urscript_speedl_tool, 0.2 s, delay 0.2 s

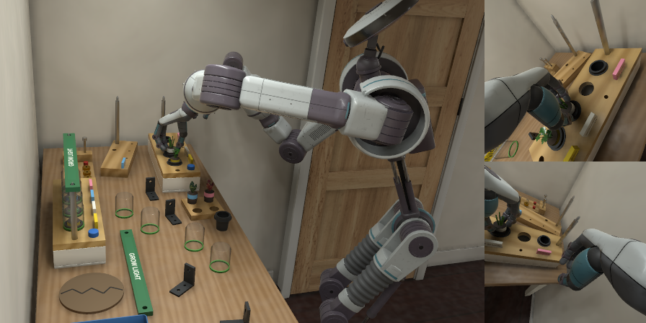R -111 693 2079, 0 100 -1, -99 0 12, 23, tips 21 36 153, 33 80 155, 9 79 154. L -202 758 1853, 0 100 -5, 97 -1 -24, 29, tips 21 -34 153, 34 -82 155, 9 -84 154. Base. Camera 1732, 4 39 92, 100 -9 0

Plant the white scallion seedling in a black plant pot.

speedl(in_tool([0.000, 0.000, 0.000, 0.00, 0.00, 0.00]), a=5) # right
rq_move(206) # right
set_thumb([0.000, 0.000, 0.000]) # right
set_index([0.000, 0.000, 0.000]) # right
set_middle([0.000, 0.000, 0.000]) # right
speedl(in_tool([0.000, 0.000, 0.000, 0.00, 0.00, 0.00]), a=5) # left
rq_move(198) # left
set_thumb([0.000, 0.000, 0.000]) # left
set_index([0.000, 0.000, 0.000]) # left
set_middle([0.000, 0.000, 0.000]) # left
set_base([0.000, 0.000, 0.00])
